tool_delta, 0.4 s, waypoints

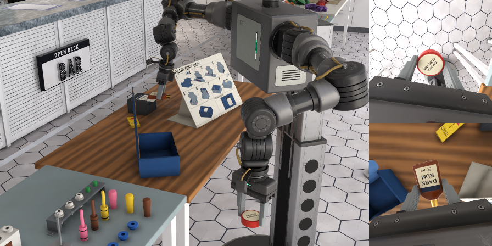R -114 724 2070, -21 98 4, 17 0 98, 50. L 173 725 1092, 0 100 0, -73 0 68, 57. Base. Camera 924, 0 39 92, 100 1 0

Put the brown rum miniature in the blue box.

R444362517505500479496 L500500500500500500497 B500500500
